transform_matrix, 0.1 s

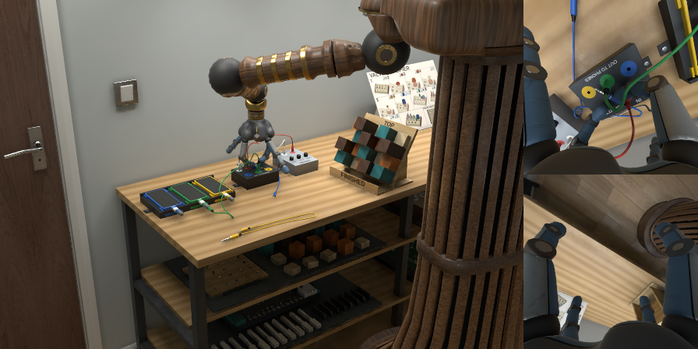R 411 -496 283, 0 0 -100, 0 100 0, 195, tips 0 -110 179, 109 0 179, 0 109 179, -109 0 179. L 666 383 60, 0 0 -100, -41 91 0, 26, tips 0 23 163, 145 0 159, 0 -23 163, -146 0 157. Base. Camera -1331 1165 938, 85 -34 -39, -38 -93 -1
right matrix: -1.000 0.000 -0.002 0.411 0.000 1.000 0.000 -0.496 0.002 0.000 -1.000 0.283; gripper: 0.195; thumb: 0.000 -0.110 0.179; index: 0.109 0.000 0.179; middle: 0.000 0.109 0.179; ring: -0.109 0.000 0.179
left matrix: -0.910 -0.414 0.000 0.666 -0.414 0.910 0.002 0.383 0.000 0.002 -1.000 0.060; gripper: 0.026; thumb: 0.000 0.023 0.163; index: 0.145 0.000 0.159; middle: 0.000 -0.023 0.163; ring: -0.146 0.000 0.157
base: 0.000 0.000 0.000

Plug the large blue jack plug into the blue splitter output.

right matrix: -1.000 0.000 -0.003 0.411 0.000 1.000 0.000 -0.496 0.003 0.000 -1.000 0.283
left matrix: -0.899 -0.438 -0.001 0.666 -0.438 0.899 0.002 0.383 0.000 0.003 -1.000 0.058; index: 0.146 0.000 0.158; middle: 0.001 -0.023 0.163
